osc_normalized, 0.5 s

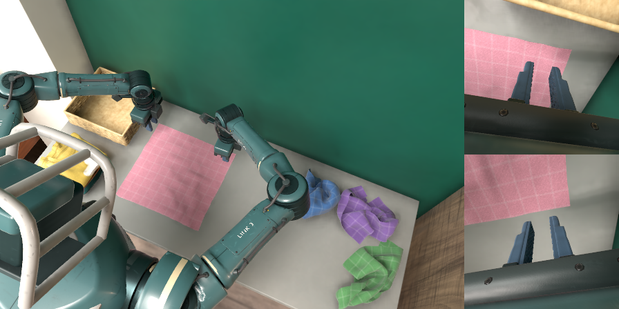R 530 -137 865, 2 -1 -100, 100 2 2, 23. L 530 132 867, 3 0 -100, 100 0 3, 23. Base. Camera -15 -329 1911, 46 15 -88, 39 -92 5

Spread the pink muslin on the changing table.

[0.271, 0.003, -0.287, 0.004, 0.044, 0.001, 0.58, 0.281, 0.003, -0.288, -0.002, 0.047, 0.013, 0.59, 0.000, 0.000, 0.000]
